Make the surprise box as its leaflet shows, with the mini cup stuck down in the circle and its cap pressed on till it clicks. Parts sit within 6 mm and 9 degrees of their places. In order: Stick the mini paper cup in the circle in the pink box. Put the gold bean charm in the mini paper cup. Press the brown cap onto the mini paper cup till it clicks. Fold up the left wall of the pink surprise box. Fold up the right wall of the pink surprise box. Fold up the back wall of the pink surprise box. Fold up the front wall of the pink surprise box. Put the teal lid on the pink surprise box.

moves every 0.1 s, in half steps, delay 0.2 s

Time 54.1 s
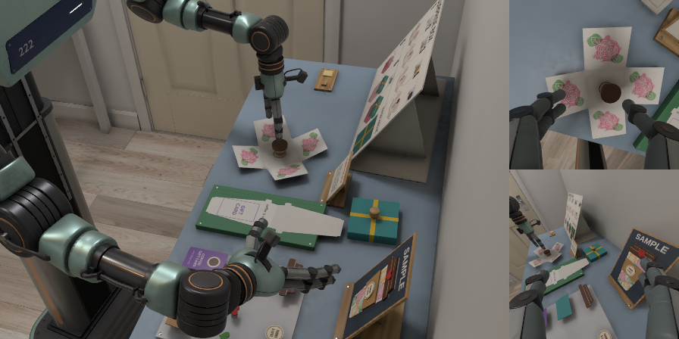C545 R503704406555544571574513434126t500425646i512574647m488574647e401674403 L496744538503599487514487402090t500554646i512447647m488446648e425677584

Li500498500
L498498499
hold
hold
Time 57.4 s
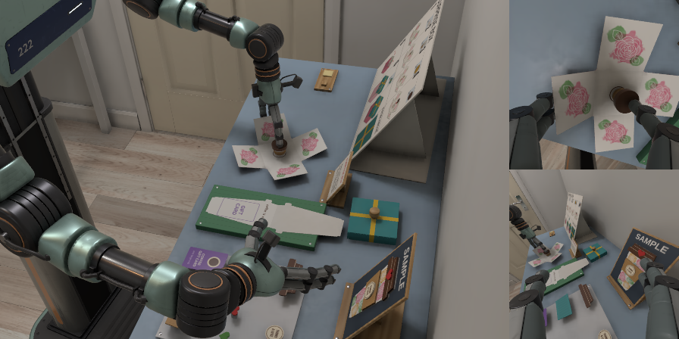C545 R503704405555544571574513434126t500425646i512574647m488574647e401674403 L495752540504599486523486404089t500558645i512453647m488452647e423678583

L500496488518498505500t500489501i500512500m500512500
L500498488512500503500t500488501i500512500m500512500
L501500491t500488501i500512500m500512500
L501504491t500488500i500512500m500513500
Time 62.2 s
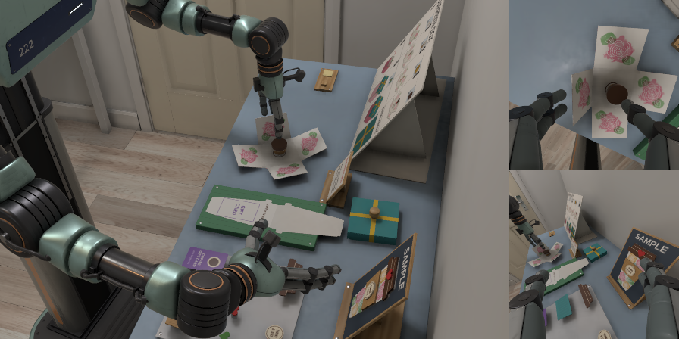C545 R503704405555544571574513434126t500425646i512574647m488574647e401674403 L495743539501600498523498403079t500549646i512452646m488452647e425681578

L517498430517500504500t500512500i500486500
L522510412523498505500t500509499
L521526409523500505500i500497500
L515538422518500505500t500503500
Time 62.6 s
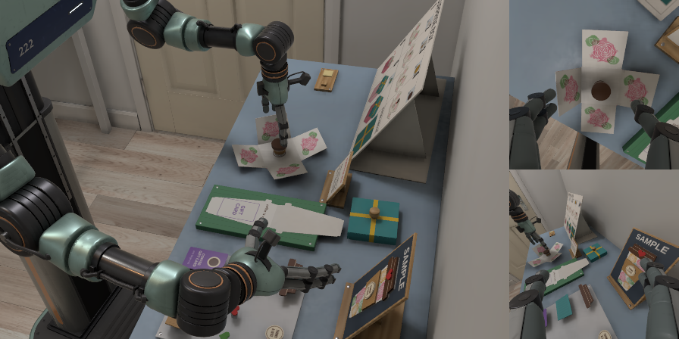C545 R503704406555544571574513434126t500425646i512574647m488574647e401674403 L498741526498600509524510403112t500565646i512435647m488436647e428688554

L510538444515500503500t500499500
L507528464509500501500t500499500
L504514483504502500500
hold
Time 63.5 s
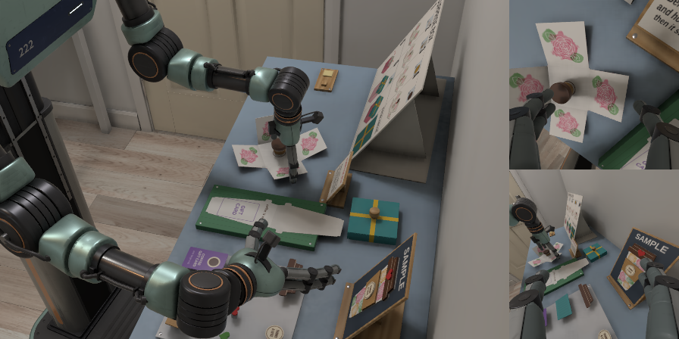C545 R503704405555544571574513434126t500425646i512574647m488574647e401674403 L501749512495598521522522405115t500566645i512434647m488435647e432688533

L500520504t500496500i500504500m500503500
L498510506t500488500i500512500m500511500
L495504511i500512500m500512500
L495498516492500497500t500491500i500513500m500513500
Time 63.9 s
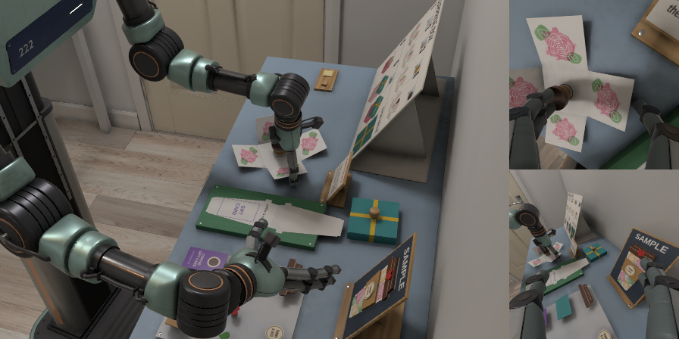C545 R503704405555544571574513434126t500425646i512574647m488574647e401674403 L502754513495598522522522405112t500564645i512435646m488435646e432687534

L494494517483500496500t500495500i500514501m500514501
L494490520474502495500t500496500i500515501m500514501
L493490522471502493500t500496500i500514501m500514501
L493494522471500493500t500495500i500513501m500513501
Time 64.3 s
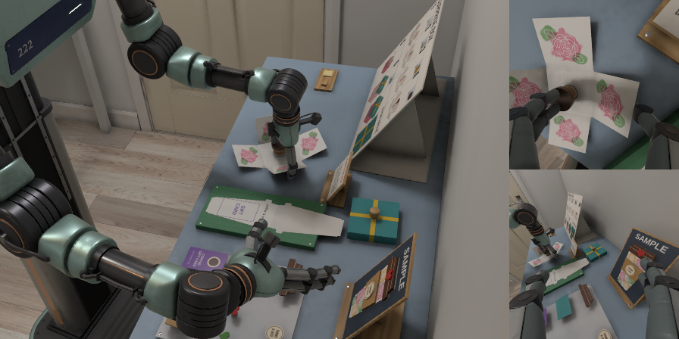C545 R503704405555544571574513434126t500425646i512574647m488574647e401674403 L501752516496598518523518404093t500554645i512444646m488444646e431688538

L494498520476500494500t500493500i500513500m500513500
L494502520481502497500t500493500i500512500m500513500
L494504520485502497500t500492500i500512500m500512500
L494506520t500506500i500512501m500512501
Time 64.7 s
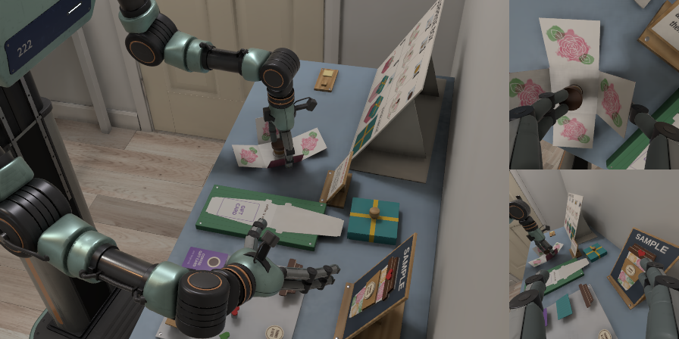C545 R503704405555544571574513434126t500425646i512574647m488574647e401674403 L500749520501600500523500403072t500547645i512458646m488458646e427688554

L494508517i500512501m500511501
L496508514i500511501m500511501
L495508511i500511501m500511501
L496508509i500512500m500511500
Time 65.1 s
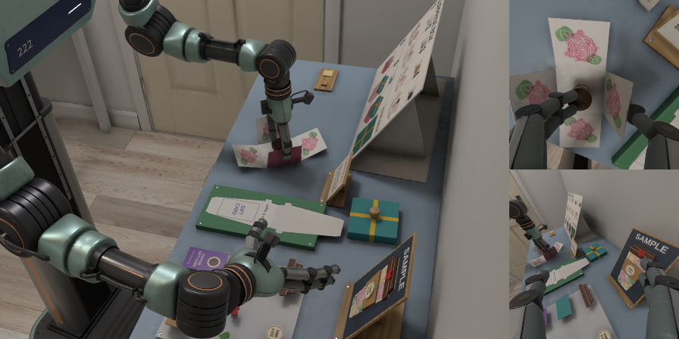C545 R503704405555544571574513434126t500425646i512574647m488574647e401674403 L499749524501600496523496403062t500551646i512471646m488471646e426687560

L497510505498500499500t500494500i500501500m500501500
L499510502t500488500i500502499m500502499
Lt500485500i500503499m500502499
L497508501499500502500
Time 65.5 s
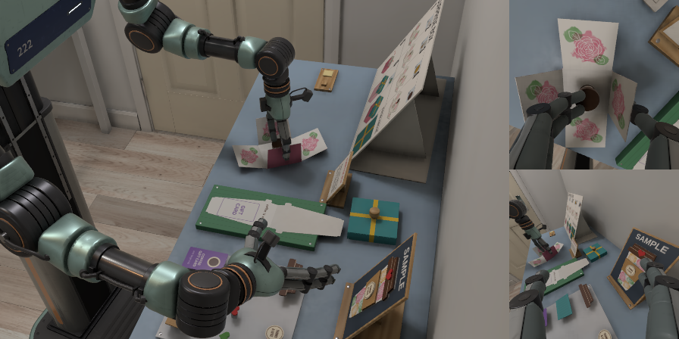C545 R503704405555544571574513434126t500425646i512574647m488574647e402674403 L499749525502600497523496403053t500549645i512479646m488479646e426687561

L497506501t500492499i500505500m500505500
Lt500494499i500506500m500506500
Lt500494499i500507500m500507500
Lt500495500i500506500m500506500
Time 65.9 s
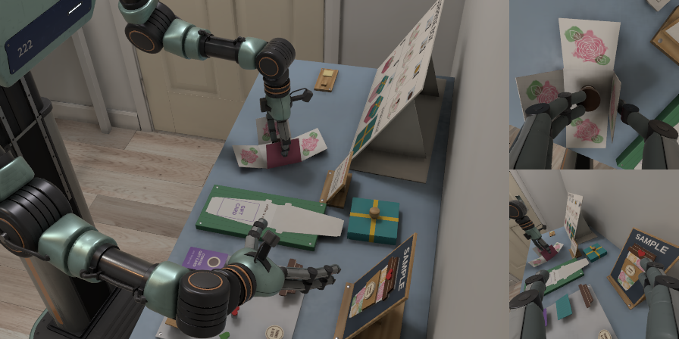C545 R503704405555544571574513434126t500425646i512574647m488574647e401674403 L499750526501600497523497403037t500536645i512482645m488482645e426687561

Lt500495500i500505500m500505500
Lt500495499m500504500
Lt500495499
Lt500496499
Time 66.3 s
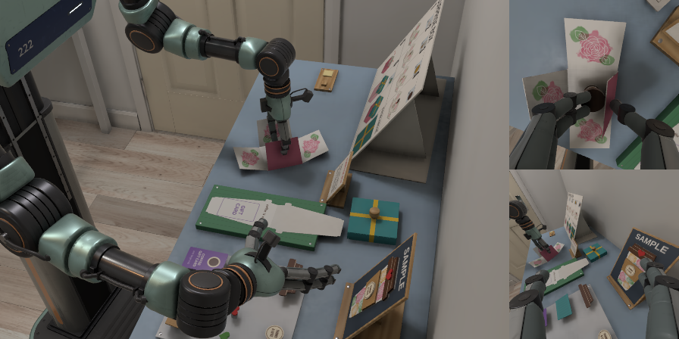C545 R503704405555544571574513434126t500425646i512574647m488574647e401674403 L499750526501600497523496403026t500531645i512488645m488488644e426687561

Lt500497500
hold
Lt500498500
hold
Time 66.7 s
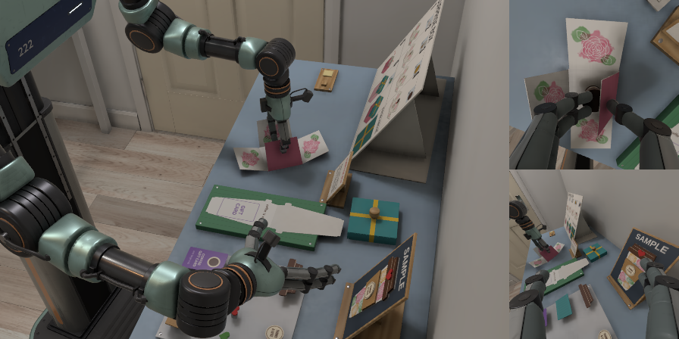C545 R503704405555544571574513434126t500425646i512574647m488574647e401674403 L499750526501600497523496403019t500526644i512490644m488490644e426687561

hold
Lt500499500
hold
Lt500499500
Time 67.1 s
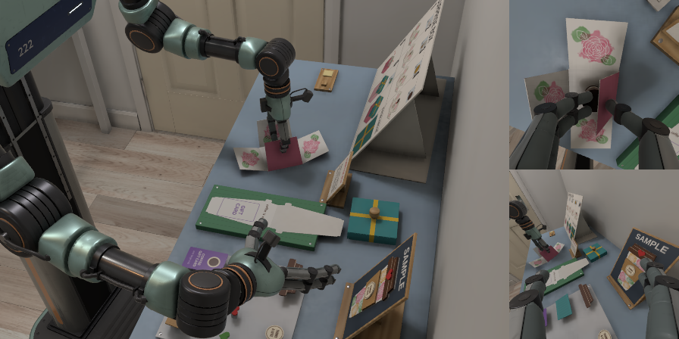C545 R503704405555544571574513434126t500425646i512574647m488574647e401674403 L499750526501600497523496403018t500524644i512490644m488490644e426687561

Li500507500m500506500
Lt500502501i500505501m500504501
Lt500501500
Lt500499500i500503500m500503500
Lt500497499i500495500m500495500
Lt500498500i500502500m500502500
hold
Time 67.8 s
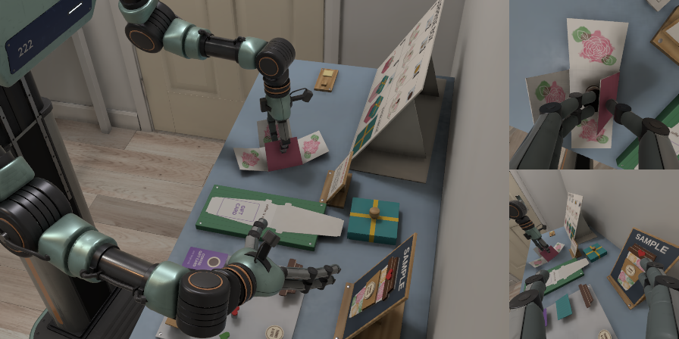C545 R503704405555544571574513434126t500425646i512574647m488574647e401674403 L499750526501600496523496403014t500524644i512493644m488493644e426687561

hold
Li500503500
Lt500498499m500502500
Lt500492501i500492501m500492501
Li500490502m500490502
Lt500491501i500488502m500488502
Lt500493500i500485502m500486502
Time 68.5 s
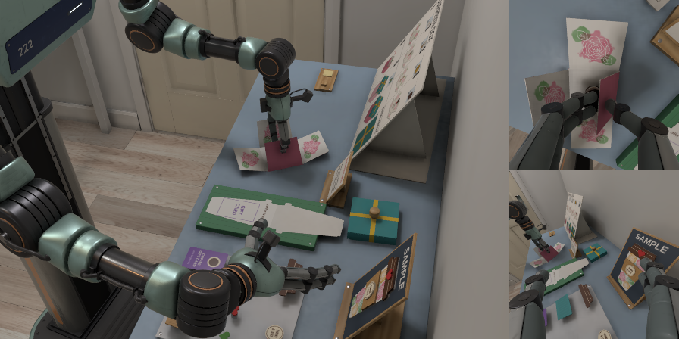C545 R503704405555544571574513434126t500425646i512574647m488574647e401674403 L499750525501600496523496403011t500522645i512494645m488493645e426687561

Li500486502m500487502
Li500488502m500489503
Lt500501500i500490503
Lt500503500
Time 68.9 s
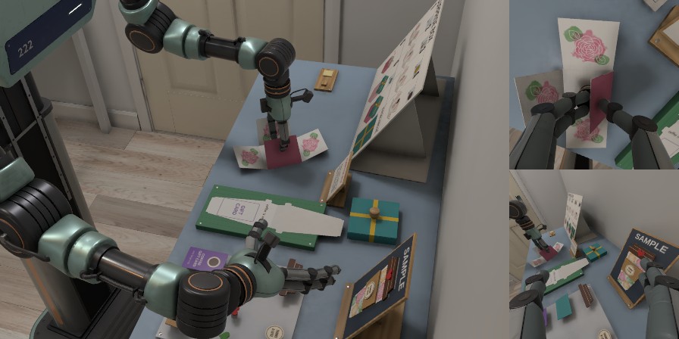C545 R503704405555544571574513434126t500425646i512574647m488574647e401674403 L499750525501600496523496403013t500514646i512484645m488483645e426687561

Lm500493503
Lt500502500i500494503
Lm500494503
Li500495503
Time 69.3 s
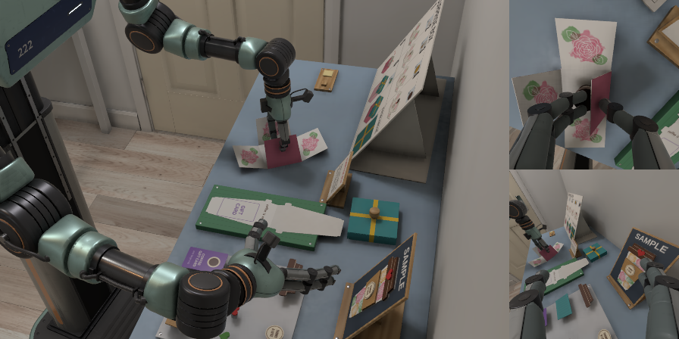C545 R503704405555544571574513434126t500425646i512574647m488574647e401674403 L499749525501600496523496403017t500516646i512482646m488482646e426687561

L496508502502500501500t500506500i500489502m500489503
L499506490508500503500t500514500i500479501m500478502
L503502473514500504500t500521500i500471500m500467500
L505500463t500525500i500464498m500464499
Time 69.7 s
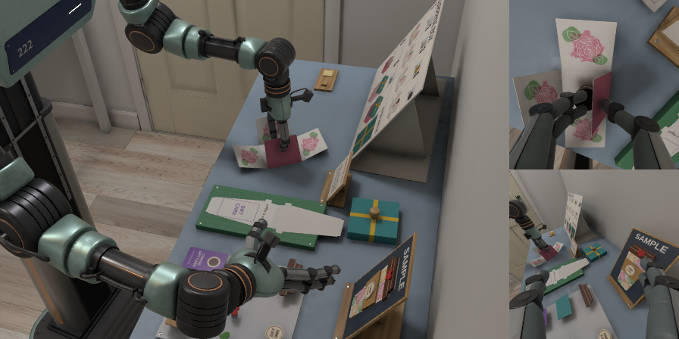C545 R503704405555544571574513434126t500425646i512574647m488574647e401674403 L499749524501600497523497403022t500520646i512480647m488481647e427687558

L507498457t500520499i500470496m500463494
L506494466498500499500i500492499m500481496
L505490474t500505500i500505501m500503500
L499484490i500510501m500513502
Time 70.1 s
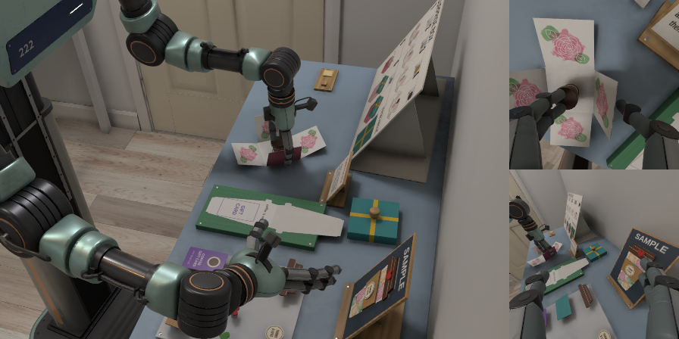C545 R503704405555544571574513434126t500425646i512574647m488574647e401674403 L501749517499600503523503403087t500546645i512443645m488441645e428689548

L498474499m500513502
L498462506i500503500m500507501
L498454511500502500500t500507500i500494501m500496501
L500466512497512501500t500514500i500485501m500486501
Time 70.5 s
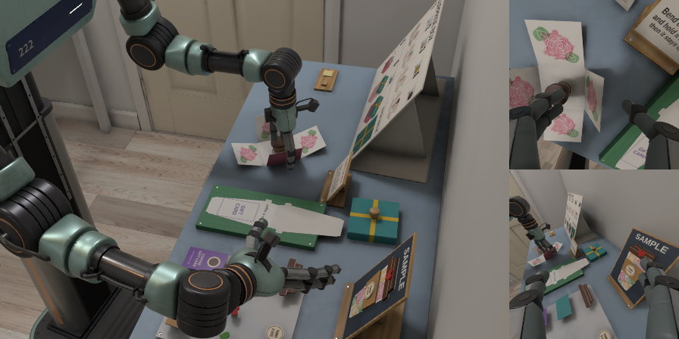C545 R503704405555544571574513434126t500425646i512574647m488574647e401674403 L501745515500600502523502403081t500549646i512451646m488450646e429689547

L504484512496526502500t500515500i500484500m500485500
L509494515495538504500m500489500
L513494520495548504500t500507499
L515492521492552505500
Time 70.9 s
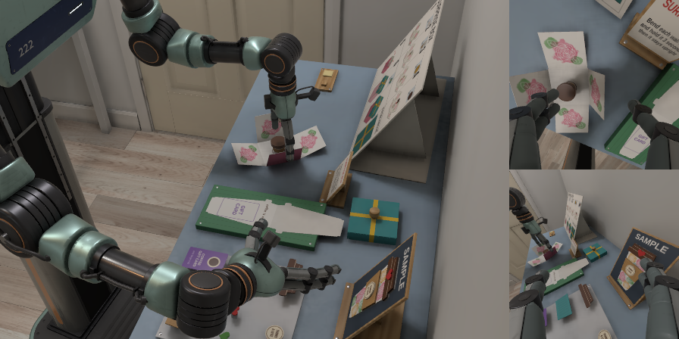C545 R503704405555544571574513434126t500425646i512574647m488574647e401674403 L502739517499600500510500401109t500563646i512437647m488437647e431688551

L515494521492554505500t500502500
L513498520492554505500
L513502520493554503500
L514504519493554503500
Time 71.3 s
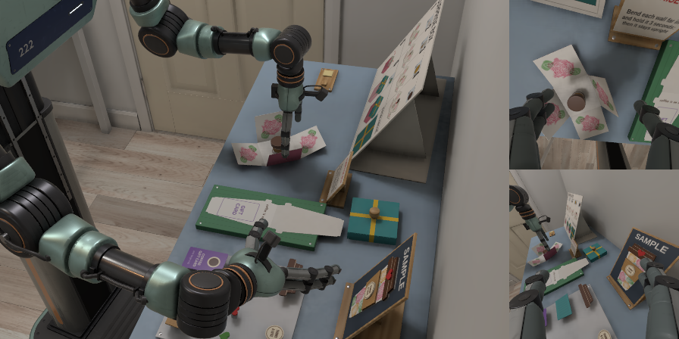C545 R503704405555544571574513434126t500425646i512574647m488574647e401674403 L505739521495600496472495404116t500568645i512435647m488434647e436685557

L514508519492554505500
L513512520492554505500
L513516520493554503500
L513520520493556503500
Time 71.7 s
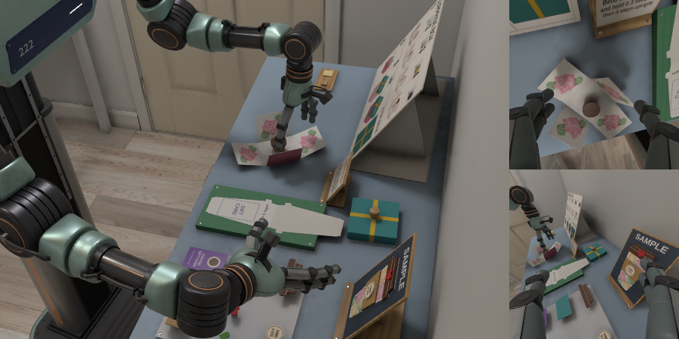C545 R503704405555544571574513434126t500425646i512574647m488574647e401674403 L508740525490599494438489422116t500568646i512435647m488434647e441683560

L513522520493554503500
L514522519493552503500
L512522518493550503500
L508518513496538502500
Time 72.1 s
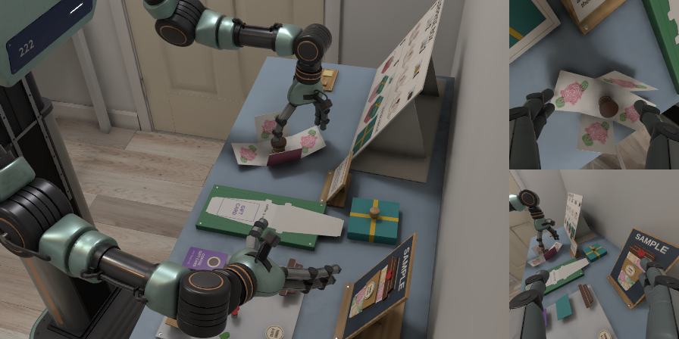C545 R503704405555544571574513434126t500425646i512574647m488574647e401674403 L511745529485599494413484454116t500567646i512435647m488434647e446682559

L505512510496526502500
L502504504497514501500
hold
hold
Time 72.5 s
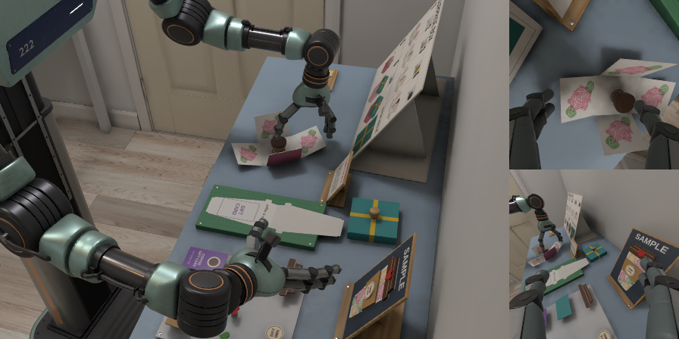C545 R503704405555544571574513434126t500425646i512574647m488574647e401674403 L513749532481598495405480477116t500567646i512435647m488434647e449680558

hold
L493510507
L490520512502498501500
L491524511
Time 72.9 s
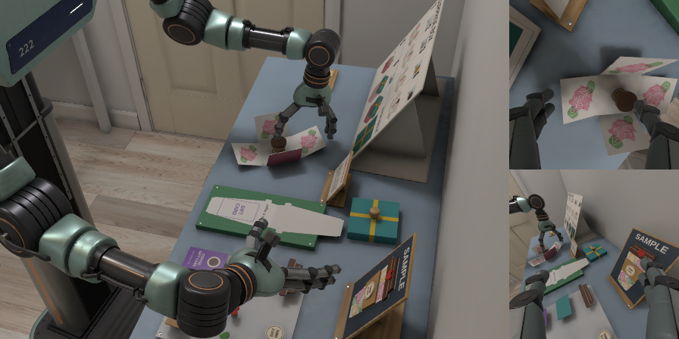C545 R503704405555544571574513434126t500425646i512574647m488574647e401674403 L513750532481598495404481478116t500567646i512434647m488434647e448681558

L495520504t500495500i500504500m500503500
L494512498t500487500i500512500m500511500
L491502499502500501500i500512500m500511500
L489498498503500495500i500512500m500511500
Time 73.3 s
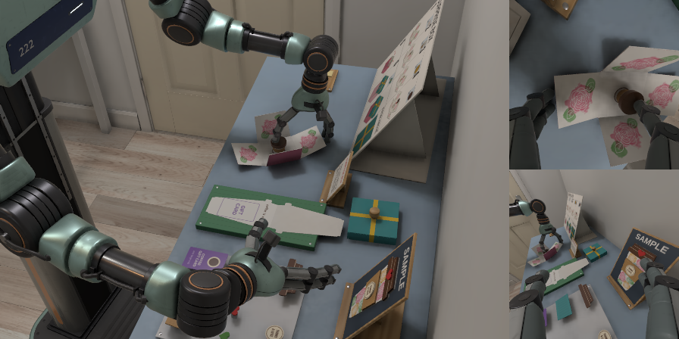C545 R503704405555544571574513434126t500425646i512574647m488574647e401674403 L512754534480598495405480477114t500567645i512437647m488436647e448681558

L489494498504500486500t500490501i500512500m500511500
L487490499504500479500t500490501i500512500m500511500
L485490497505500474500t500490501i500512500m500511500
L483490496506500476500t500489500i500512500m500511499
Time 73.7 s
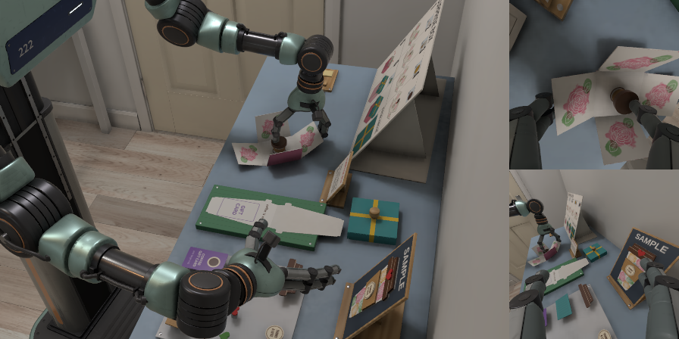C545 R503704405555544571574513434126t500425646i512574647m488574647e401674403 L510752533485599497404484477091t500559645i512452647m488450647e445682558

L482494498506500480500t500489500i500512500m500511499
L485496497504498483500t500489500i500512500m500512500
L485498497503500488500t500488500i500512500m500512500
L485500497t500488501i500512500m500512501
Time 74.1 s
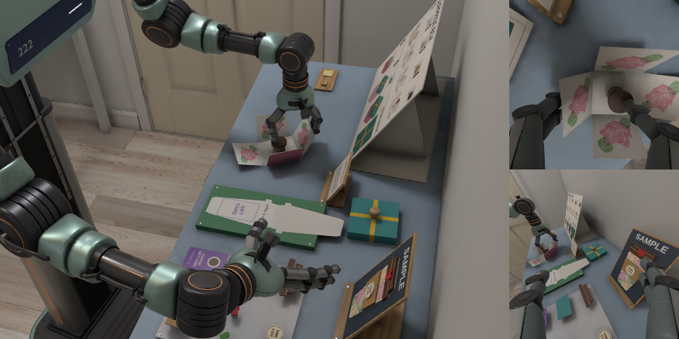C545 R503704405555544571574513434126t500425646i512574647m488574647e401674403 L507750532500600501403500477066t500549645i512467647m488465646e434685563

L487502499499500497500t500487501i500512500m500512500
L485504497500498500500t500488500i500511500m500512500
L485506497499500502500t500488500i500506500m500506500
L485506497499500502500t500488500i500504500m500505500
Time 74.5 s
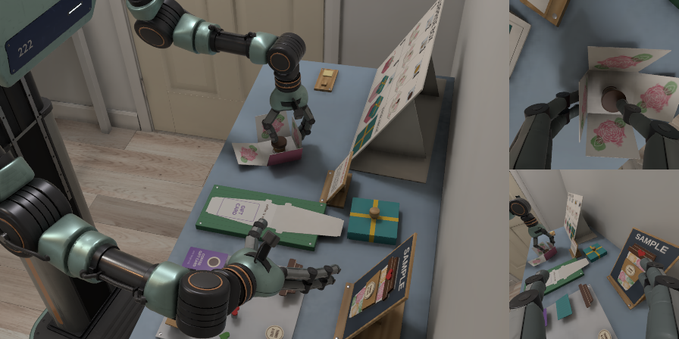C545 R503704405555544571574513434126t500425646i512574647m488574647e401674403 L504749532501600501403501477041t500538646i512480647m488479647e431685563

L485504497t500488500
L487504499500500500500t500488500
L489506498500500500500t500488500
Lt500499499i500503499m500503499
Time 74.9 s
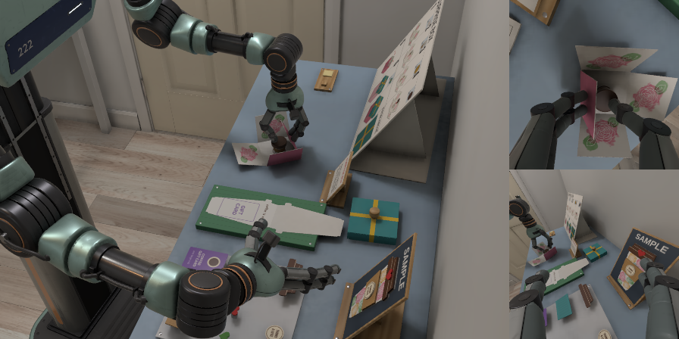C545 R503704405555544571574513434126t500425646i512574647m488574647e401674403 L502749531500600500403500477027t500528646i512483647m488483647e430685563

L497506501500498500500t500497498i500506498m500505498
Lt500497498i500507498m500506498
Li500505498
Li500504499m500503499
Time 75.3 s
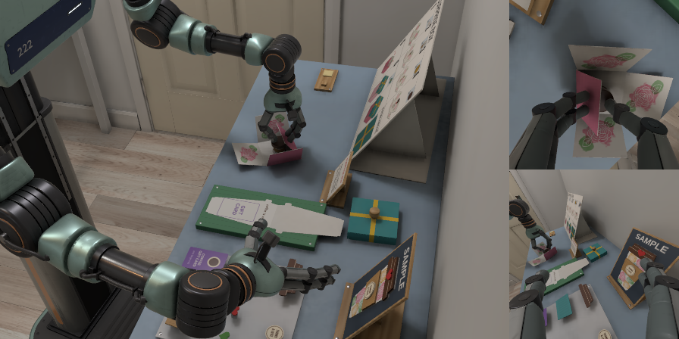C545 R503704405555544571574513434126t500425646i512574647m488574647e401674403 L501750531498600500403498477020t500523644i512487646m488487646e429686563

Li500502500m500502500
Li500502500
L499502502501500498500
Lm500502500
Li500502500
Lt500497500
Li500503499m500502499
Lt500497500m500503499
Li500503499
hold
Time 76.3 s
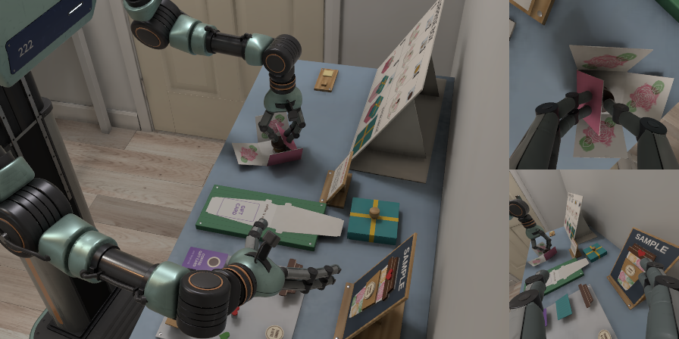C545 R503704405555544571574513434126t500425646i512574647m488574647e401674403 L501750531498600500403499477015t500522645i512489646m488490646e429686563

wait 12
Li500503499
hold
hold
L505500503499500502500t500499500i500499500m500499500
L511498505500500504500t500510501i500485502m500484502
L522496507t500523501i500474502m500474502
L531494508501500498500t500525501i500470501m500470501
L529492507t500519500i500476499m500475499
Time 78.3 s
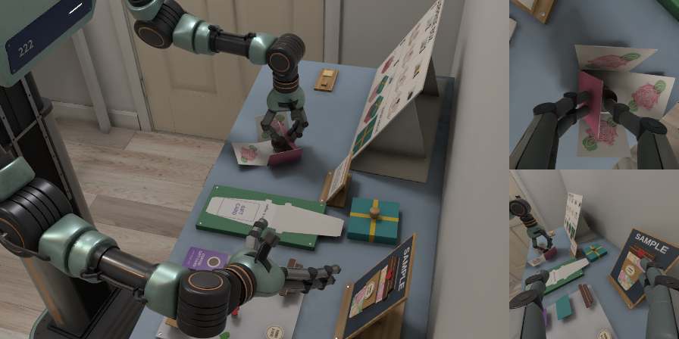C545 R503704405555544571574513434126t500425646i512574647m488574647e401674403 L503750532496600500403496477036t500531646i512478648m488477647e432685563

L520490506499500497500t500509500i500484499m500484499
L509482504
L502474501
L498460499
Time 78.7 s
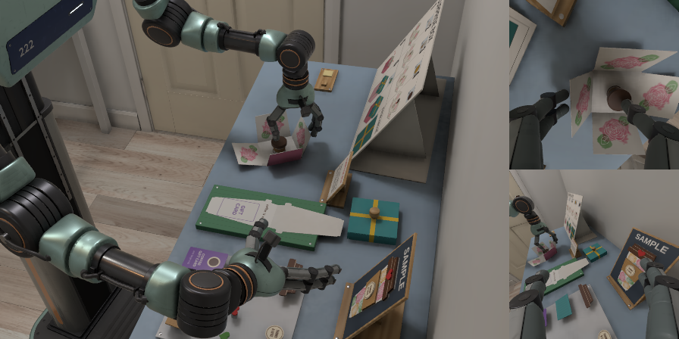C545 R503704405555544571574513434126t500425646i512574647m488574647e401674403 L508748533498600500403498477078t500549646i512454647m488453647e436684563

L494454498501500498500t500504500i500496500m500496500
L474464495502500494500t500513500i500487500m500488500
L452482490502500489500t500517500i500482500m500483500
L425498483504500483500
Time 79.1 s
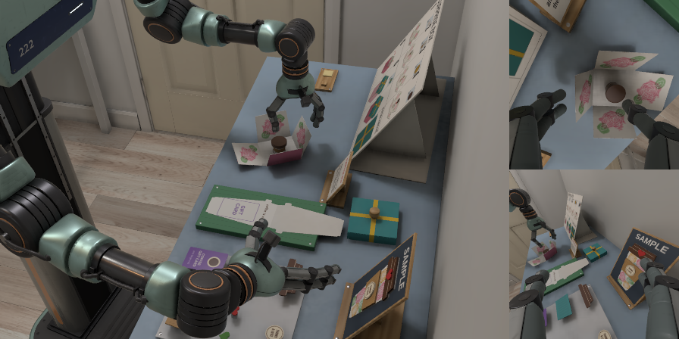C545 R503704405555544571574513434126t500425646i512574647m488574647e401674403 L507740532500600500403500477088t500554646i512448647m488448647e435684566

L412510478506500480500t500507499i500493499m500492499
L412526478506500480500
L422540481505500482500
L439540487503500485500
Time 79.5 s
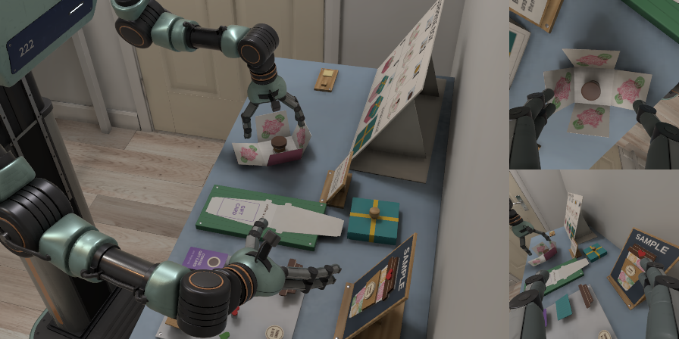C545 R503704405555544571574513434126t500425646i512574647m488574647e401674403 L493741529511599503403512477114t500566646i512435647m488435647e419686566

L462528492502500489500
L481516497
hold
hold
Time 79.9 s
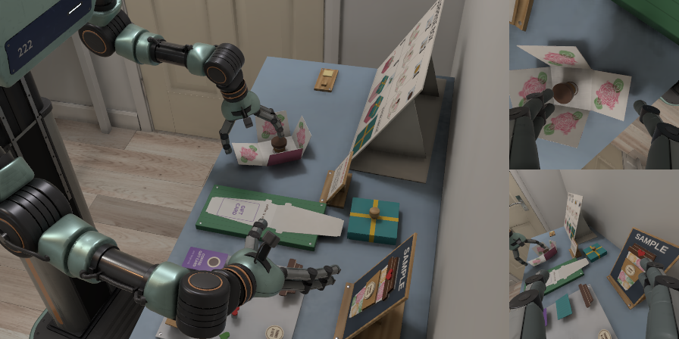C545 R503704405555544571574513434126t500425646i512574647m488574647e401674403 L482748526521598505405522477115t500567645i512434647m488434646e400687560

hold
hold
L500510500
L503522499500502500500
L503526499
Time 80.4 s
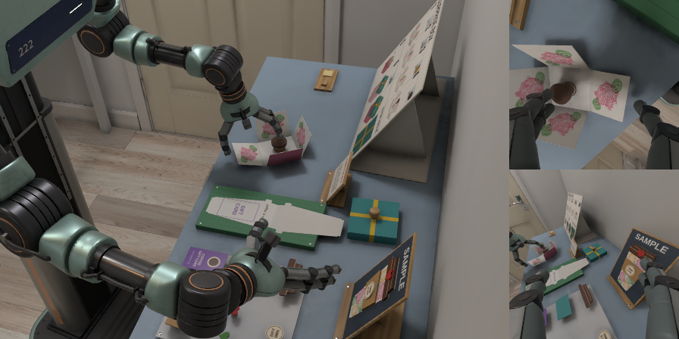C545 R503704405555544571574513434126t500425646i512574647m488574647e401674403 L482749526521598505405522477116t500567645i512434647m488434646e399687559

L502520501t500494500i500504500m500505500
L505510503499500497500t500486500i500512500m500513500
L509502504i500512500m500513500
L511496505498500506500i500513500m500514500
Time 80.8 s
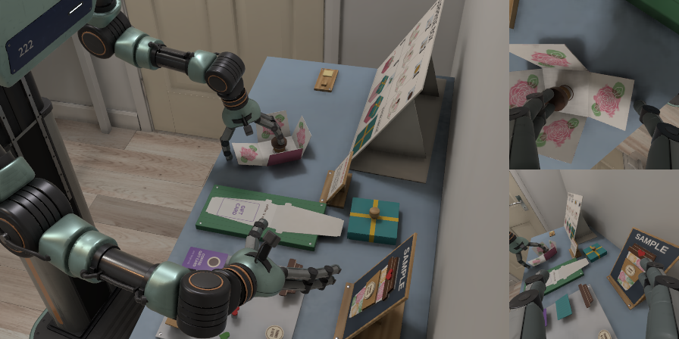C545 R503704405555544571574513434126t500425646i512574647m488574647e401674403 L483754526521598505405522478111t500563645i512436646m488436646e399687558

L513492506496500517500t500496500i500513501m500514501
L516488505494500527500t500497500i500514501m500514501
L517490506493500529500t500509500i500514501m500514501
L517494506494500527500i500513500m500513500
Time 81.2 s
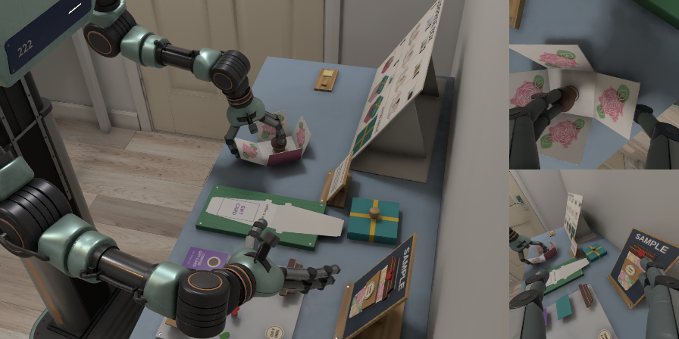C545 R503704405555544571574513434126t500425646i512574647m488574647e401674403 L486752527516599504404517478088t500553645i512448646m488448646e408687561

L515496507495500523500t500508500i500512500m500512500
L513500506494500520500i500512500m500512500
L513502506496500517500i500512501m500512501
L513504506i500512501m500512501
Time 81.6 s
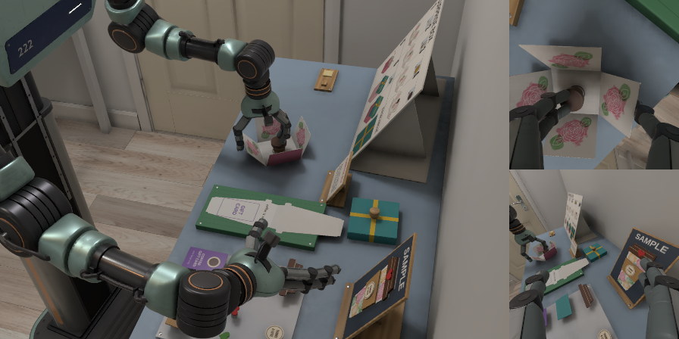C545 R503704405555544571574513434126t500425646i512574647m488574647e401674403 L490749528501600500403501478084t500562645i512461646m488461646e419687564

L511506505i500512500m500512500
L509506504i500512500m500512500
L507506504499500502500i500512500m500511500
L503506502t500487500i500499500m500499500
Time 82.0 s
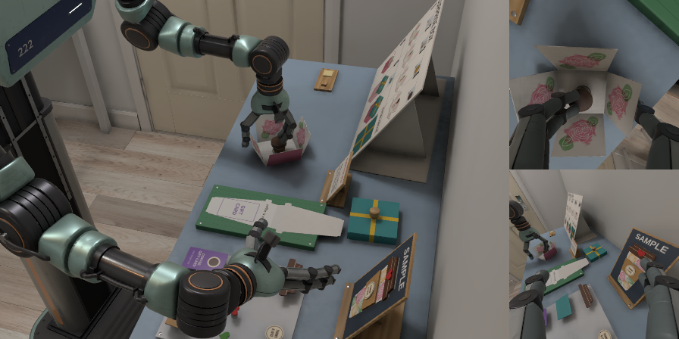C545 R503704405555544571574513434126t500425646i512574647m488574647e401674403 L493749529496600499403496478072t500563645i512474646m488474646e424686563

L499506502t500481500i500502499m500502499
L497506501500500500500t500480500i500503499m500503499
L499504502i500504499m500504499
Lt500492500i500505500m500505500
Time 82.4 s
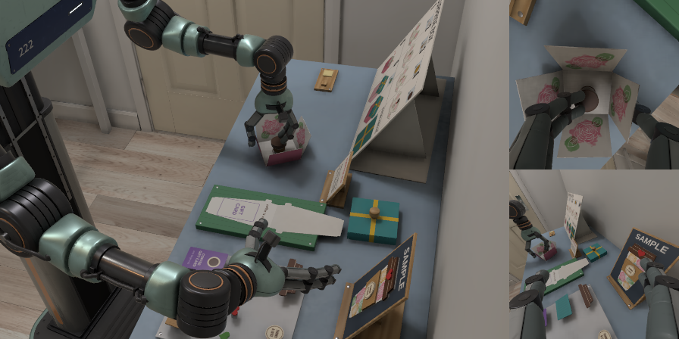C545 R503704405555544571574513434126t500425646i512574647m488574647e401674403 L495749529496600499403496478052t500549646i512479645m488480645e425686564

Lt500493499i500506499m500506499
Lt500494499i500506499m500506499
Lt500494499i500506499m500506499
Lt500495500i500506500m500506500
